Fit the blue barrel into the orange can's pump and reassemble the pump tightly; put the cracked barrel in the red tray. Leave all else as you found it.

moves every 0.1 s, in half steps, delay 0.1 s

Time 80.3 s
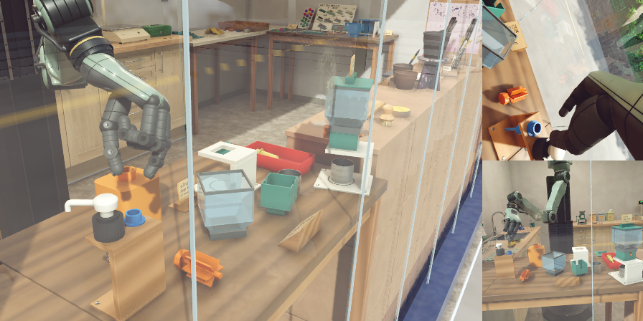C522 R462569414494591459599500485016t520531649i520581651m508552589r487549579e406550510

R499562497
R502548501
R502536501
R501532503
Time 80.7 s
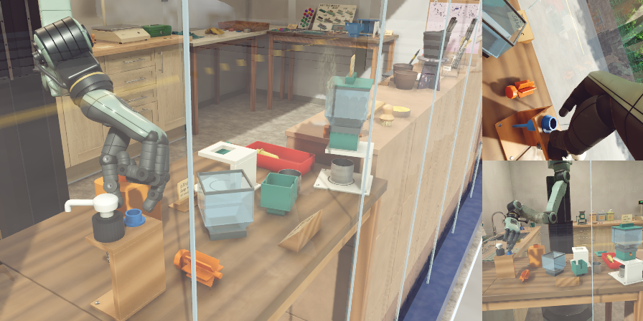C522 R461583411494591459599500485016t520531649i520581651m508552589r487549579e404552512

R501518503
hold
R500500500
hold
Rt500501500i500496499
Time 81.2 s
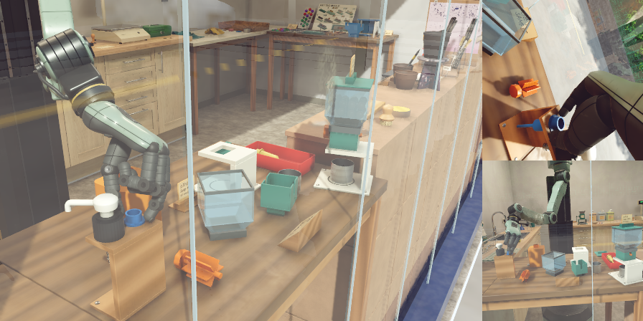C522 R461587411494591459599500485016t520531649i520581651m508552589r487549579e404553513

Rt500505500i501493499
hold
Ri500496500
Rt500501500i499500500
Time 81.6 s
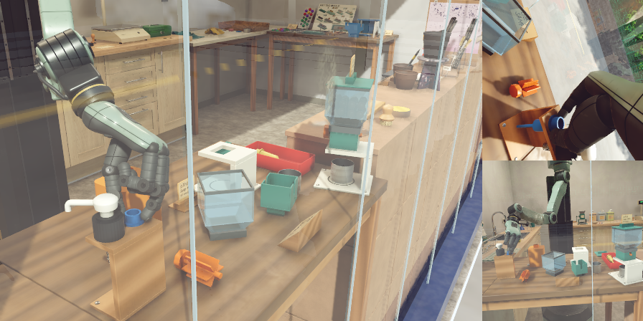C522 R461587411494591459599500485011t520534649i521576650m508552589r487549579e404553513

Rt500504499i500496499m500500499r500500499
Rt500508498i501492498m500500496r500500496
Rt501509497i502491497
R500496500t501510497i502490497m500500496r500500496
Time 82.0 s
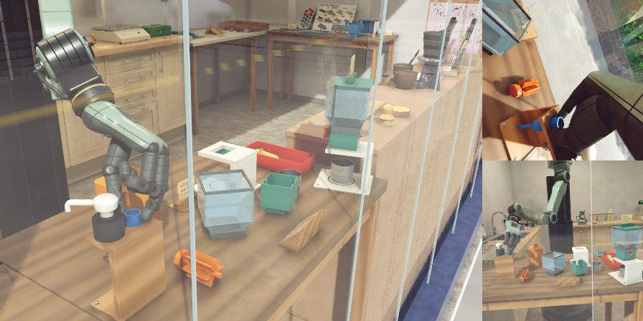C522 R461587411494591459599500485009t520535649i521575650m508552588r487549578e404553513

R500478500t501510498m500500496r500500497
R500458500i501491498m500500496r500500497
R500442500m500500496r500501497
R500428500
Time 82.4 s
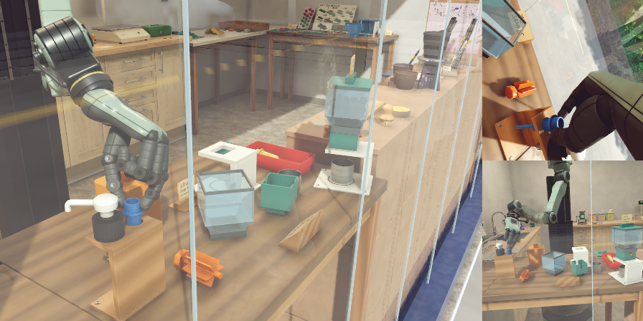C522 R461580411494591458599500485008t519536649i521575650m508552582r487549573e404552512

R500410500m500500496r500501497
R500398500
R500396500m500500497r500501497
R500404504m500501498
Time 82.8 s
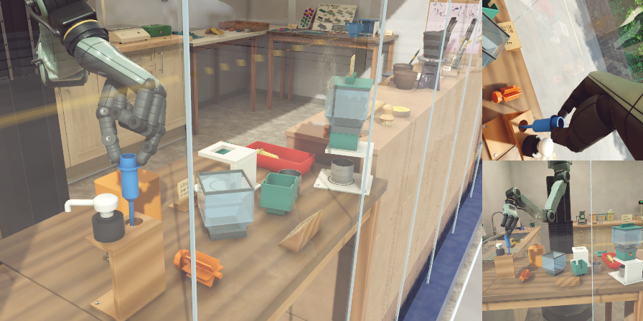C522 R461563411494591458599499485008t519536649i521575650m508553578r487550570e406548507

R495430520
R489456540
R482482568
R475496590
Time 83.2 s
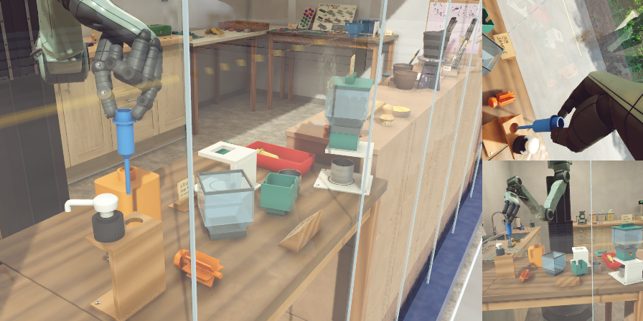C522 R459547417494591458599499485009t519536649i521575650m508554576r487551568e408545504

R472504603
R470504606
R470504606
R473506601
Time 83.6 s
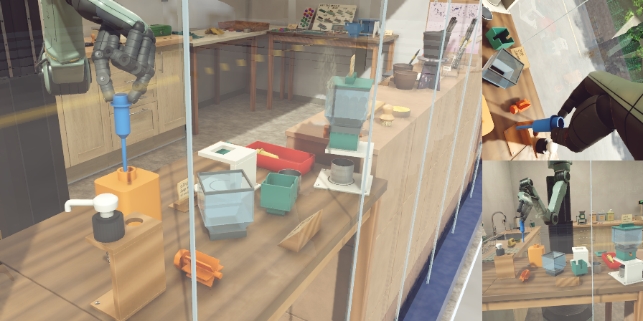C522 R453547440495590458599499485009t519536649i521575650m508554576r487551568e404555516

R477510587
R482514568
R488524542
R495530520
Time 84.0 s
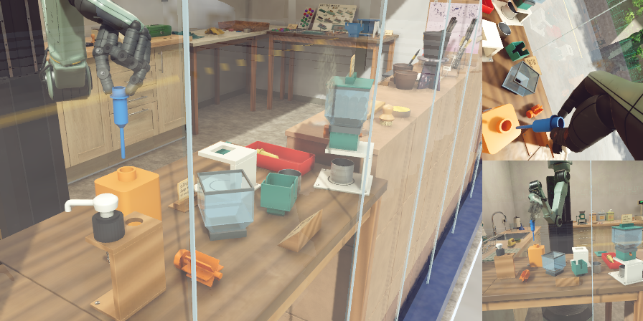C522 R448549457494590458599499485009t519536649i521575650m508554576r487551568e400561529

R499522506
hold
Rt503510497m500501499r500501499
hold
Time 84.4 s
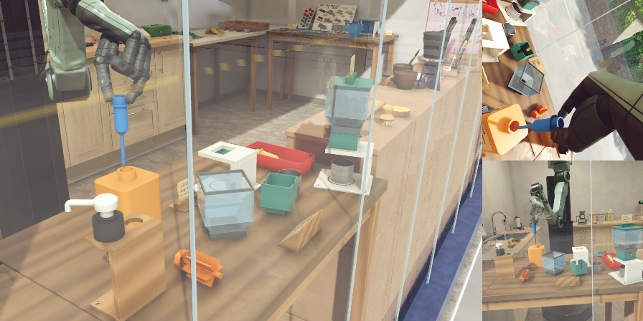C522 R448552458494591458599500485009t519536649i521575650m508554576r487551568e398563533

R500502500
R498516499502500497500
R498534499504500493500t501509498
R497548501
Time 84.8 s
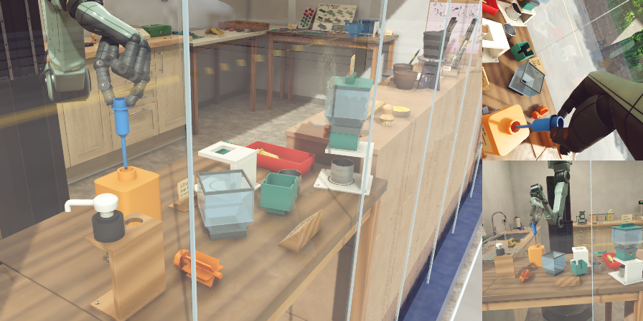C522 R448555458496591459599498485009t521536648i521575650m508555576r487552567e397564534

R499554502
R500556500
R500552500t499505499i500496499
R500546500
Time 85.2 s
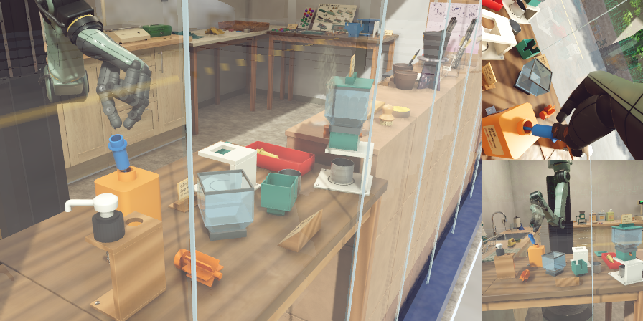C522 R448567458497592460599497485000t522545646i522566648m508554575r487552567e394566542

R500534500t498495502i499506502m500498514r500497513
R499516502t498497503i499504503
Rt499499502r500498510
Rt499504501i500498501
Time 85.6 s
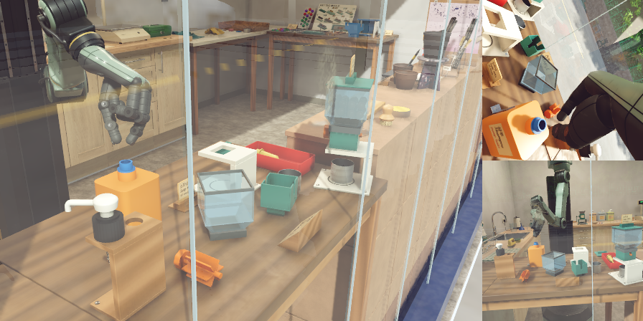C522 R448573458497592460599497485000t520542649i521570650m508552588r487549579e392568546

R500500500t500506500i501495500
Rt500501500i500497500
R499490497t500494500i499504500
R500476493t500490500i499509500
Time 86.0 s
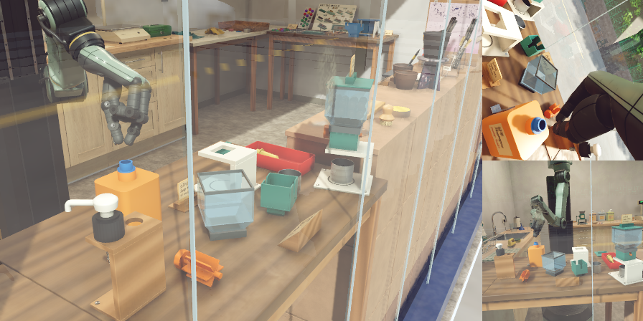C522 R448573458497592460599497485000t519546649i522566651m508552589r487549579e392568547

R503468476t500488500i499512500
R506468459t500488500i498512500
R506476456t500488500i498512500
R505486465t500488500i499512500
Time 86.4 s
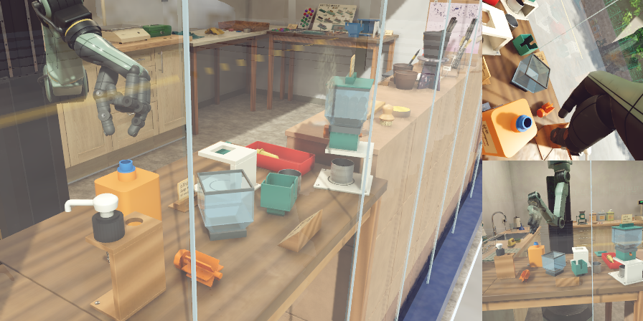C522 R448566452497592460599497485015t519532649i520580650m508553589r487549579e394566539

R503494480t500489500i499511500
Rt500490500i500510500
R500498500
hold
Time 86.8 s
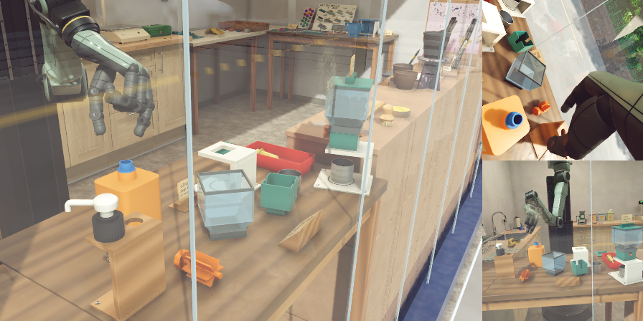C522 R449565449497592460599497485035t519519649i519593651m508553589r487549579e396564534

hold
hold
Rt500498500i500503500m500500502
R499500502t500490501i502512501m499502518r500498509
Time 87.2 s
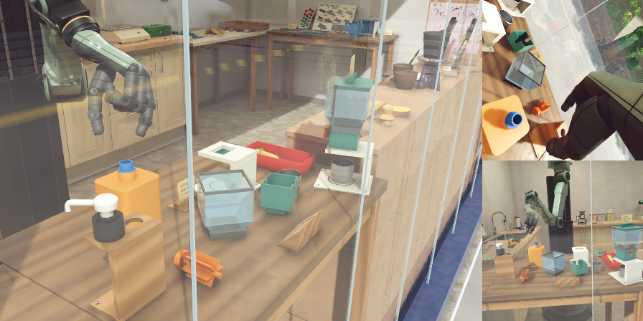C522 R449565448497592460599497485037t519517649i520595651m508553589r487549579e396564534

Rt500480500i505521500m498519543r499506537
Rt500475499i506523499m497557555r497534560
Rt501479498i506515499m498568540r495573554
Ri503510498m499546516r497570528
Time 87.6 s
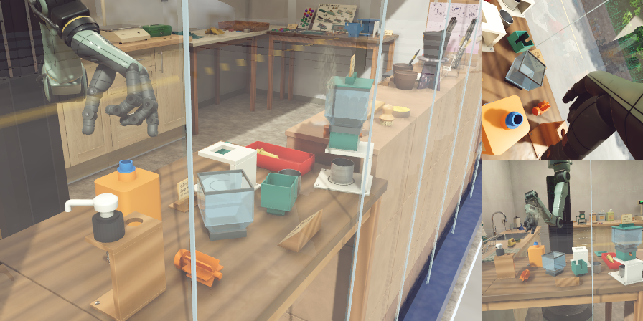C522 R449565449497592460599497485089t519494649i525619650m505587644r483564631e396564534

Rm500524501r501538507
Rm500510499r502516498
hold
Rr501506498
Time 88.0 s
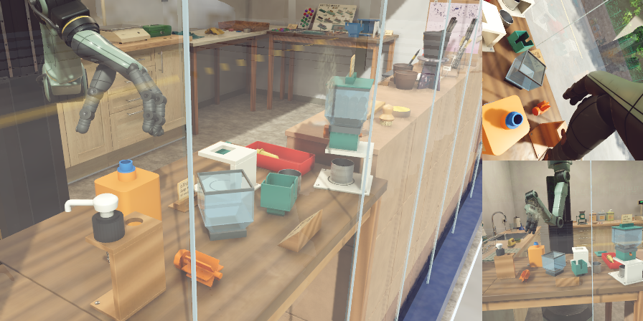C522 R449565449497592460599497485115t520487647i527625649m505625650r483622647e396564534

Rt499505501i500499500m500499500r500501499
R501500491503504499500t499509501i500496501m500495500r500496500
R504498479504510498500t500511501i500493501m500491501r500493500
R505498461508518495500t500511500i500494499m500489500r500490500
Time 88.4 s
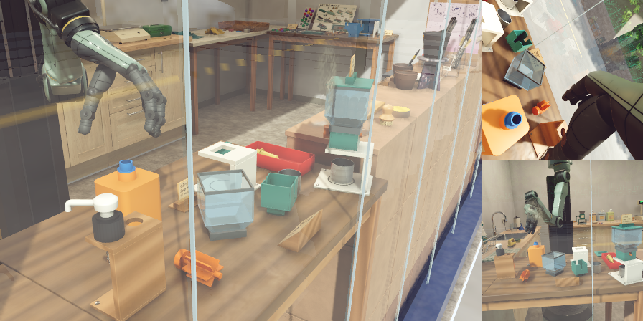C522 R449565447496592461598497483108t519494649i527619651m505623649r484623645e396564534

R507498446513524494500t500511500i501495498m500489500r500490500
R508496437514528492500t500511500m500489500r500489500
R508496433514530492500t500511500i500495499m500489500r500489500
R507496431513530494500t500511500i500493500m500489500r500489500
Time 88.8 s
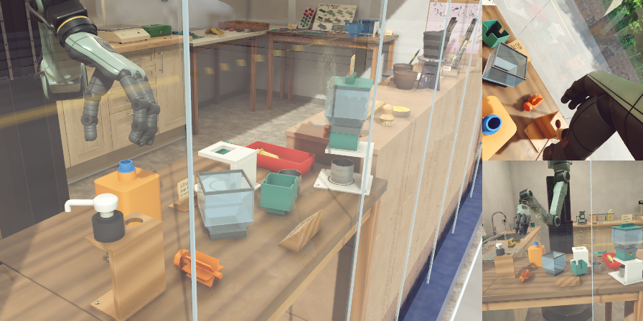C522 R450564437495595470594495467086t520506649i527612650m505610650r484612645e399560525

R506498433511530493500t500504500i500490500m500489500r500489500
R508500433512532491500t500503500i500489500m500495500r500490500
R508502433514532492500t500503500i500489500m500495500r500495500
R508502433512530491500i500494500m500496500r500497500
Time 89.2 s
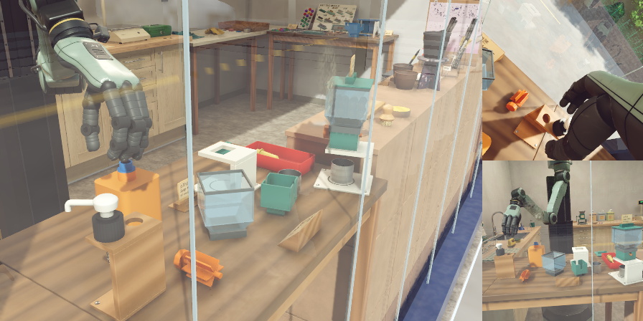C522 R452564421494599484582495443065t520515649i527600650m505598650r484596645e402554514

R507504431512530491500t500503500i500496500
R505506435511530493500t500501500m500499500
R504508439511530493500t500499500i500500501
R504516451509524494500t499500500i500500501m500499500
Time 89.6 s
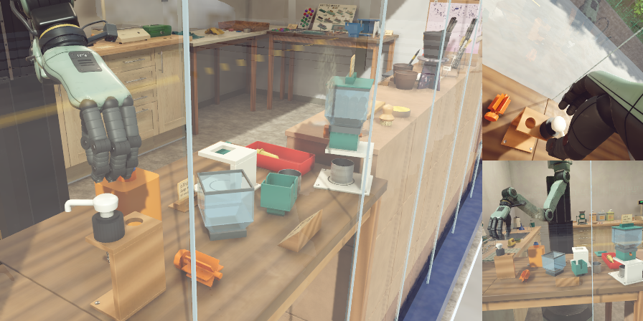C522 R454566407497600496567499425057t520518649i527594650m505594650r484595645e405546504

R505528465505516496500t500504500i500498500m500498500
R503546483t500502500i500499499m500499500
R500558496500502500500t500501500
R499558502m500501500
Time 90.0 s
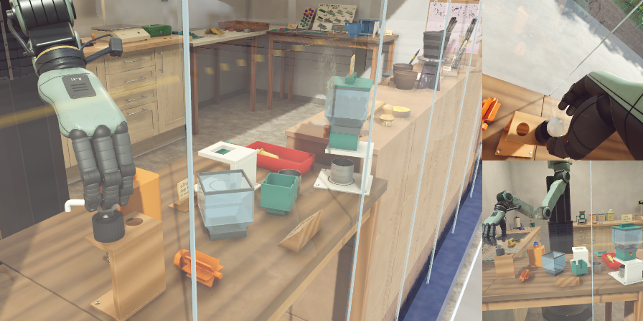C522 R454573401500600501559501419054t519519649i527593650m505593650r484595645e407542499

R499552502498500499500
R500542500
R500532500
R502522501
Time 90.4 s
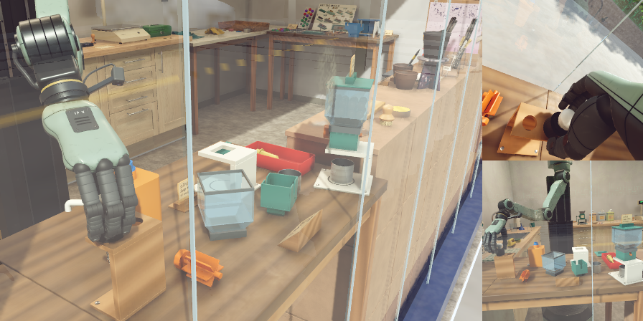C522 R454584400500600500559500419056t519519649i527594650m505594650r484595645e406544502

hold
hold
Rt500501500m500499500
Rt500504500i500496500m500496500r500496500
Rt500505500m500495500r500495500
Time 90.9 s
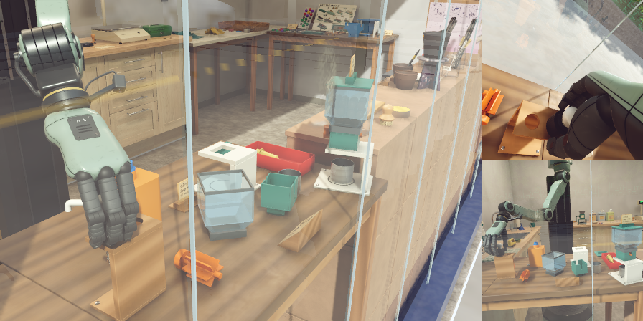C522 R454586401500600500559500419056t519519649i527594650m505594650r484595645e405544502

Rt500505500i500495500m500495500r500495500
Rt500504500i500496500m500495500r500495500
Rt500504500i500496500m500495500r500495500
Rt500504500i500496500m500495500r500495500
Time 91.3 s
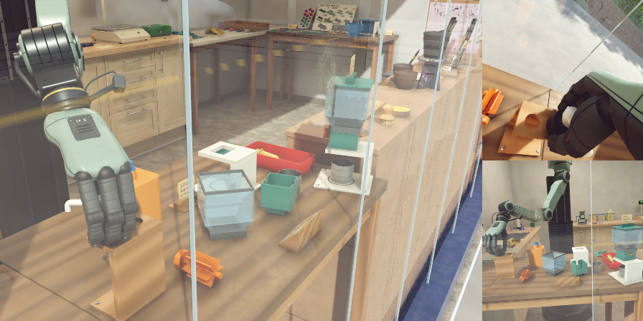C522 R454586401500600500559500419045t520524649i527589650m505588650r484589645e405544502

Rt500504500i500496500m500495500r500495500
Rt500499500i500496500m500499500r500495500
Rt500499500i500496501r500495500
Rt500506499i500499500m500498499
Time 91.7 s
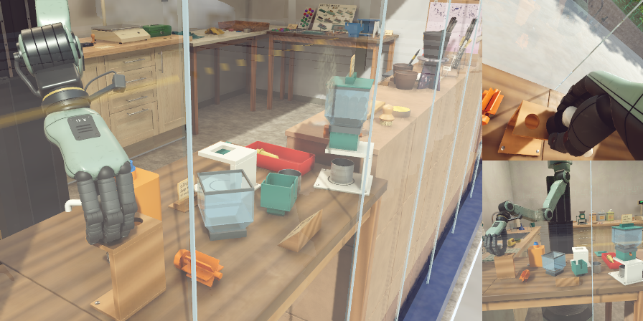C522 R454586401500600500559500419038t520526649i527584650m505583650r484583645e405544502

Rt501515497i500497499m500496499
Rt501514497
R499486502t501511498i500495499
R499468502t500511498i500493499m500495499
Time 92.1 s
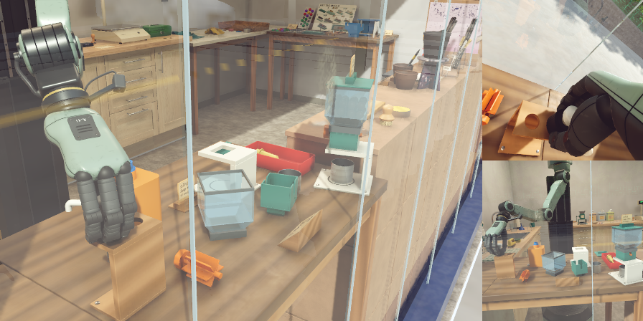C522 R454586401500600500559500419036t520529648i527585650m505584650r484579645e405544502

R498448499t500512497i500492498m501494498
R500436500
R499430502t501514497i499492498m501493498r500498500
R500432504
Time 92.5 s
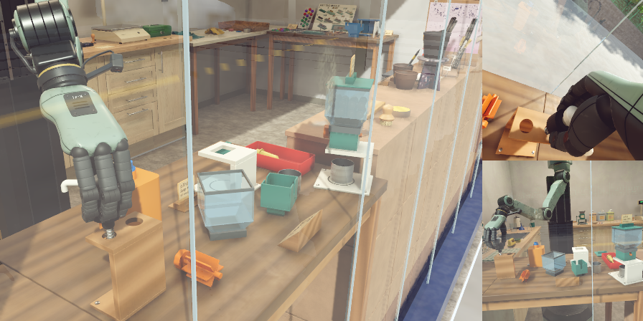C522 R454578401500600500559500419036t520529648i528584650m505584650r484579645e406543501

R497446520502496501500t501516497i499492498m500493498
R497466540502492501500t501518496i500490498
R494484564500486500500t501520496i500489498m500492498
R490494585500482500500t501520495
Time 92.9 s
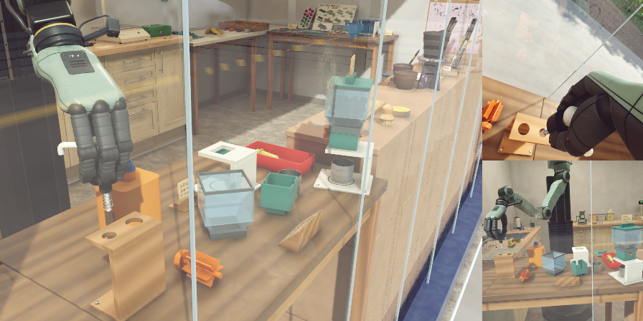C522 R454564405500600500561500421035t520529648i527584650m505583650r484577645e406543500

R488498596502480501500
R491498600502478501500
R491500600502478501500
R489500599503478499500
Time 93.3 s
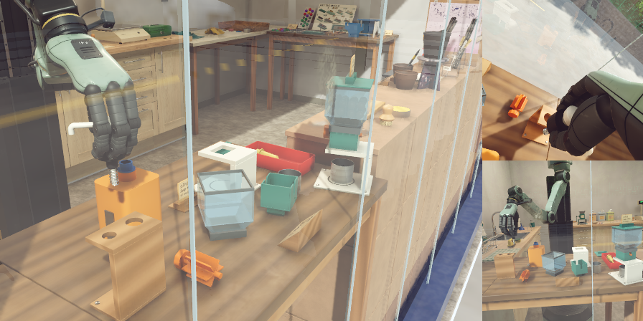C522 R452563425500600499572499430035t520530648i528584650m505583650r484577645e403552511

R489500601503478499500
R488500600503478502500
R491500588503480502500
R494500571503484499500
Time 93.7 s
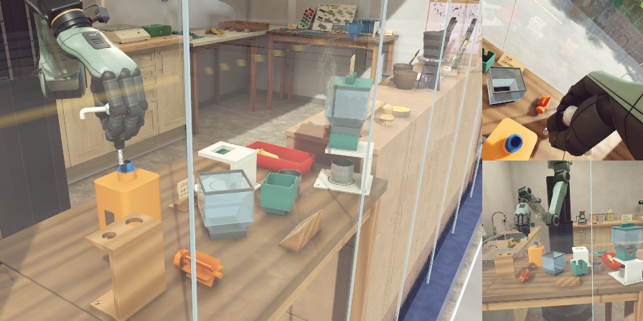C522 R449562447500600499582499443035t520530648i528584650m505583650r484577645e399559523

R497508547503488499500
R497518524
R498516511t501518495m501491497
Rt501513497i499492498m501493497
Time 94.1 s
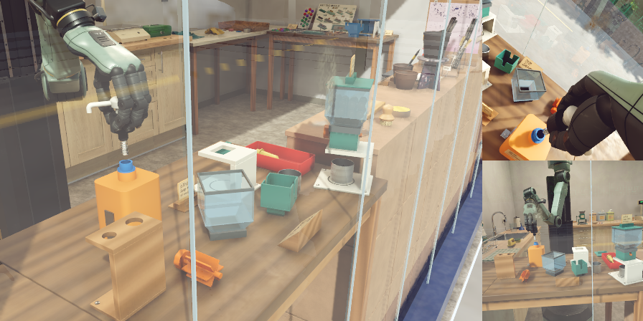C522 R448564458500600499587500450035t520530648i528584650m505583650r484577645e397562530

R502500501502500501500
Rm500493498
R500500500
hold
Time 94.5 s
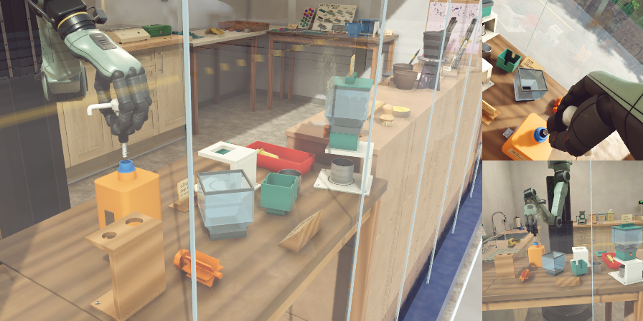C522 R448565458500600500587500450035t520529648i527584650m505583650r484577645e397563530

R499508502
R500516504500496500500
R501524503500490500500
R500530500498482499500
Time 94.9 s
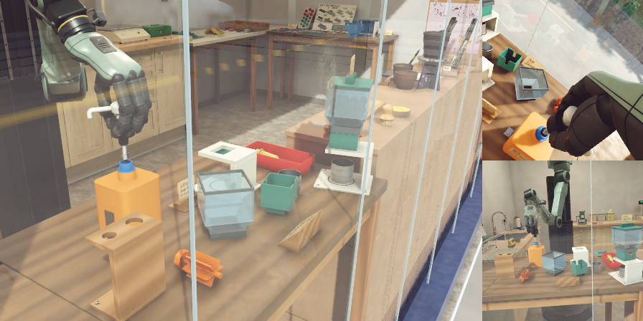C522 R448567459499600500587501451035t520529648i527584650m505583650r484577645e396563532

R498534499498478499500
R498536499500478500500t500515497i500491498
R498528499500474500500t500517496i500490498m501492498
R500518500500470500500t501520495i500489497m501492497
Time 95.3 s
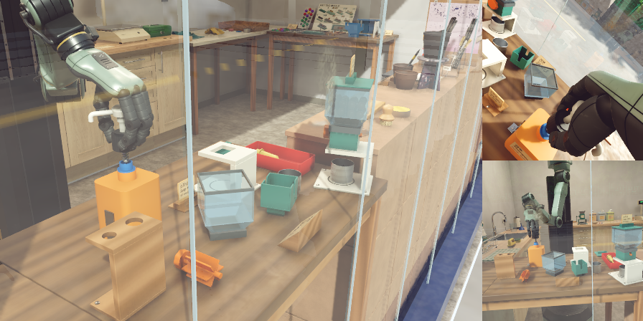C522 R448574458500600500594500465035t520529648i527584650m505583650r484577645e395564533

R500512500500468500500
R498510499500466500500
R498512499500466500500
R498516499502466501500
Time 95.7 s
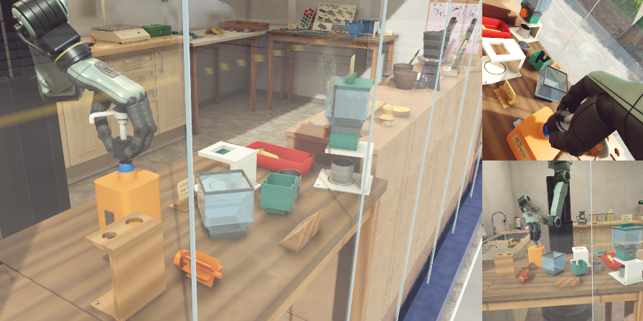C522 R448577458500600499599500489035t520529648i527583649m505583650r484577645e395562528

R498520499502468501500
R500522500502470501500
R502514501500474500500
R500504500500482500500
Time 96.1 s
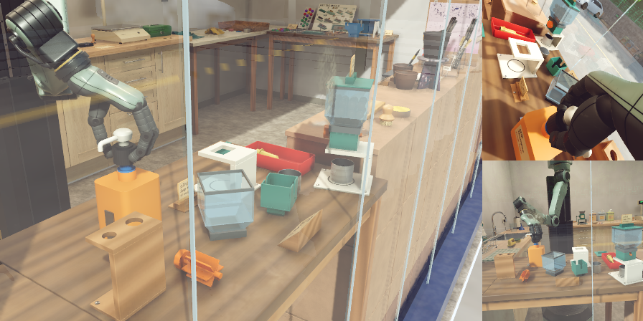C522 R447580458500600500599500513035t520530648i528584649m505583650r484577645e396560523

R499504502500488500500
R499508502500490500500t501515497i499491498
R500508500t501513498i499492499m500493498
hold
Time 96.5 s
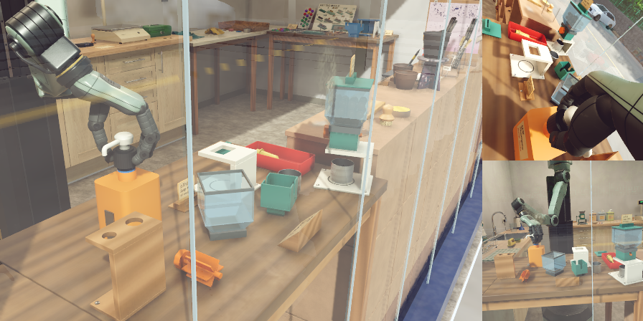C522 R447582458500600500597500525035t520529648i527584649m505583650r484577645e397559521

hold
Rt501514497
hold
hold
